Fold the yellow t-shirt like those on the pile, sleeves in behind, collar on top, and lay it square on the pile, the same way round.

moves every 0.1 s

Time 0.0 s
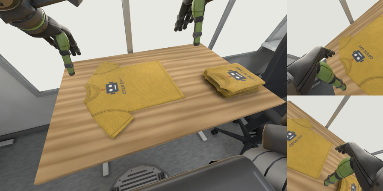C549 R533536340500600500475500597096t515488623i521606624m504606625r487607622l472604602e603525298 L443551327501600500526500403096t515512623i521394624m504394625r487393622l472396602e386527264 E485549

R500499499t500501500i500499500m500499500r500499500l500499500 L500499499t500499500i500501500m500501500r500501500l500501500
R500501499t500512501i500488501m500488500r500488500l500491505 L500500499t500489501i500512501m500512500r500512500l500509505
R500503499t500512501i500486501l500492504 L500503498t500488501i500514501r500512500l500508504
R501508501t500514501i500487500m500488500r500489500 L499507498t500486501i500513500m500512500r500511500
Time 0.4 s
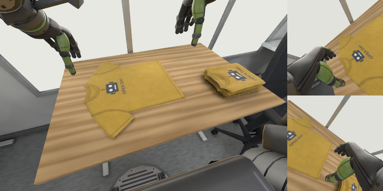C549 R533537341500600500475500597082t515498624i521594625m504597625r487597622l472597606e604526298 L443551327501600500526500403083t515503624i521406625m504404625r488403622l472403606e386527264 E485549

R501515502t500513500i500488500m500488500r500488500l501489503 L499511498t500487500i500512500m500512500r500512500l501511503
R502522503t500511500i500495500m500488500r500488500l500494502 L500516498t500489500i500505500m500512500r500512500l500506502
R503527504500499500500t500505500i500495500m500495500r500495500l500495501 L500520498t500495500i500505500m500505500r500505500l500505501
R503530506i500499500r500497500l499499499 L499523497500499500500t500499500i500501500r500503500l499501499
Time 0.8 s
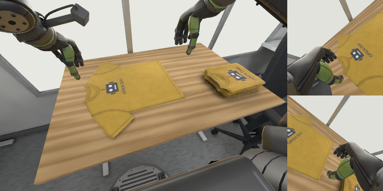C549 R534548343500600500474500597058t515511625i521584625m504584625r488584622l473583611e606531297 L443560326501600500526500403058t515490624i521416625m504416625r488416622l474417611e385531264 E485549

R503532506t500508500i500494500m500499500l499500499 L499524497t500492500i500506500m500501500l499500499
R503532505t500499500i500499500m500499500l499502498 L499525497t500501500i500501500m500501500r500502500l499498498
R504532505501499500500t500507500i500495500m500496500 L499525497t500492500i500505500m500504500
R504532506t500498500i500501500m500498500l499503498 L499524497t500502500i500499500m500501500l499497498
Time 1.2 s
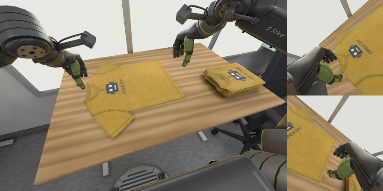C549 R536562346500600500473500596050t515515625i521579625m504582625r488583622l473584609e610538296 L443571326501600500527500404050t515485625i521420625m504418625r488417622l473416609e383536264 E485549

R503532506t500498500m500499500l500501499 L500524497500499500500l500499499e497508499
R503532506e506509495 L500525497
R504532506500499500500 L499524497
R503532505 L499524498
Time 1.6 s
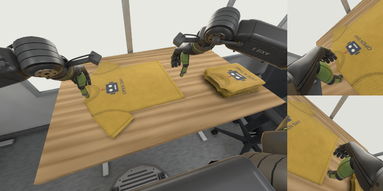C549 R537577349500600500472500596054t515512625i521581625m504581625r488583622l473584609e613543294 L443582325500600500527500404054t515488625i521418625m504418625r488418622l473416609e381541264 E485549

R503533505 L499525498
R504531506 L499524497500499500500
R504530506 L500523497
R503527505500499500500 L500521497
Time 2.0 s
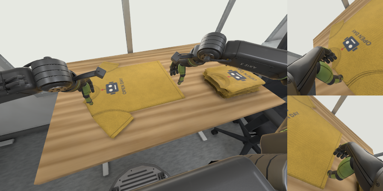C549 R539590352500600500472500596054t515512625i521582625m504582625r488583622l473584609e614548293 L442592325500600500528500404054t515488625i521418625m504418625r488418622l473416609e381546264 E485549

R502523504 L499517498
R502516502 L499512498
R501509501 L500507498
R500504500 L500503499
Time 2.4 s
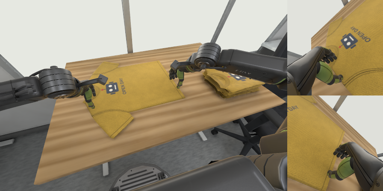C549 R540598354500600500471500596054t515512625i521582625m504582625r488583622l473584609e615550293 L442598324500600500528500404054t515488625i521418625m504418625r488418622l473416609e380550264 E485549

hold
hold
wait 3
R499497498 L499498498
hold
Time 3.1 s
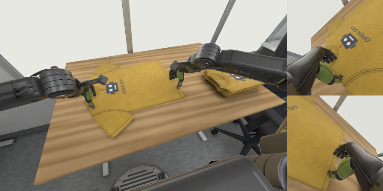C549 R540598353500600500471500596054t515512625i521582625m504582625r488583622l473584609e614550293 L442598324500600500528500404054t515488625i521418625m504418625r488418622l473416609e380550264 E485549

L499498498
hold
hold
L500500499
R500503499 L500503499
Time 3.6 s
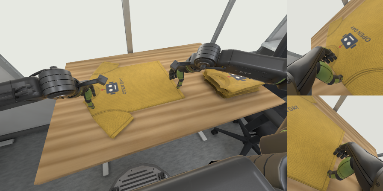C549 R539598353500600500471500596054t515512625i521582625m504582625r488583622l473584609e614550293 L442598324500600500528500404054t515488625i521418625m504418625r488418622l473416609e380550264 E485549

R500507499 L500507499
R500509499 L500509499
R500509499 L500509499e501501501
R500508499 L499508499
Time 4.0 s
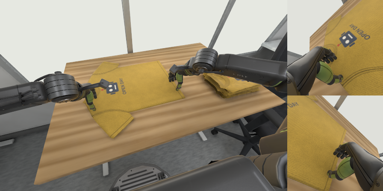C549 R540602353500600500471500596054t515512625i521582625m504582625r488583622l473584609e615551293 L442603324500600500528500404054t515488625i521418625m504418625r488418622l473416609e380551264 E485549

R500508500 L499508499
R500509500 L499509499
R500508499 L500508499
R500504499 L500505499
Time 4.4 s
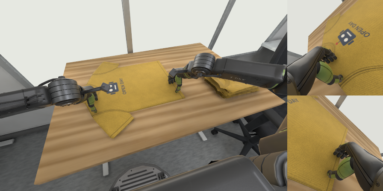C549 R540606354500600500471500596054t515512625i521582625m504582625r488583622l473584609e614552293 L442606324500600500528500404054t515488625i521418625m504418625r488418622l473416609e380553264 E485549

hold
hold
hold
R499501499 L500501499
R499503499 L500503499m500501500
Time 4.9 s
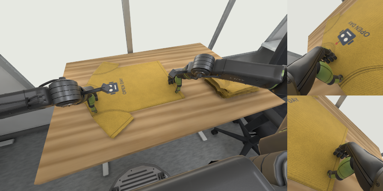C549 R540607354500600500471500596054t515512625i521581625m504581625r488583622l473584609e614553293 L442607324500600500529500404054t515488625i521419625m504418625r488418622l473416609e380554265 E485549

hold
hold
R500501499t500505500i500495500m500495500r500495500l500494500 Lt500495500i500505500m500505500r500505500l500506500
hold
Ri500495500m500495500r500495500l500494500 Li500505500m500505500r500505500l500506500
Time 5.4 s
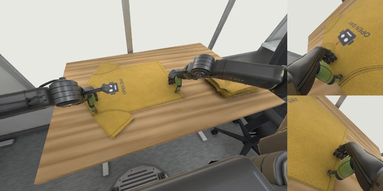C549 R540607354500600500471500596049t515514625i521578625m504578625r488579622l473579609e614553293 L442607325500600501528501404049t515486625i521422625m504421625r488421622l473421609e380554265 E485549

Rt500505500i500495500m500495500r500495500l500494500 Lt500495500i500505500m500505500r500505500l500506500
Ri500495500m500495500r500495500l500494500 Li500505500m500505500r500505500l500506500
Rt500505500i500495500m500495500r500495500l500494500 Lt500495500i500505500m500505500r500505500l500506500
Rt500505500i500495500m500495500r500495500l500495500 Lt500495500i500505500m500505500r500505500l500505500
